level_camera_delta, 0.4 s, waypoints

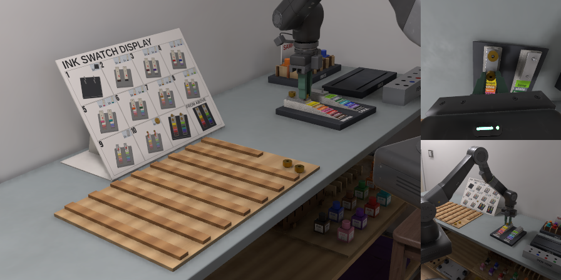R 252 500 1578, 0 100 0, 56 0 83, 21. Base. Camera 566, -2 37 93, 100 4 0

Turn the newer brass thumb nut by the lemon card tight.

R500500501501597500480 B500500500
